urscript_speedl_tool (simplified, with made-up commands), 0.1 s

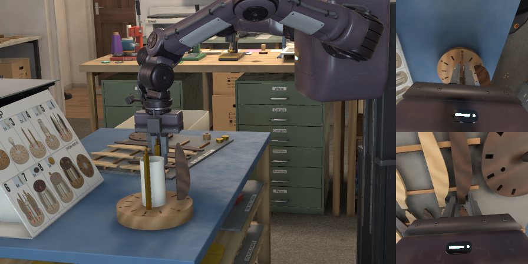R -164 551 2102, 0 100 0, 43 0 90, 31. L -108 450 1566, 0 100 0, 97 0 -25, 8. Base. Camera 574, -1 24 97, 100 4 0

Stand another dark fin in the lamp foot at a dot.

right: speedl(in_tool([0.000, 0.000, 0.000, 0.00, 0.00, 0.00]), a=5)
right: rq_move(255)
left: speedl(in_tool([0.000, 0.000, 0.000, 0.00, 0.00, 0.00]), a=5)
left: rq_move(235)
set_base([0.000, 0.000, 0.00])
